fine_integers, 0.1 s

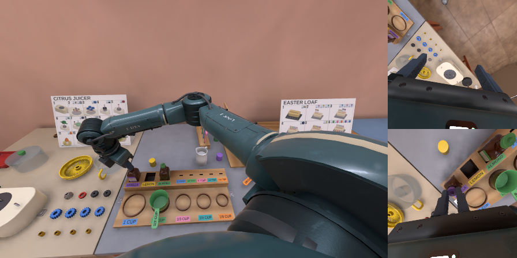R 506 -54 134, 8 -18 -98, -92 -39 0, 18. L 419 332 402, -1 0 -100, 0 100 0, 110. Base. Head -40 38. Camera 95 -55 565, 61 -50 -61, -64 -77 0
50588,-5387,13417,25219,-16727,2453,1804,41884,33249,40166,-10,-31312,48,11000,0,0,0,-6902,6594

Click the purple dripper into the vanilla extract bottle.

50581,-5611,13008,25204,-16729,2467,13,41981,33227,40131,-11,-31302,44,11000,-11,2,0,-6888,6594
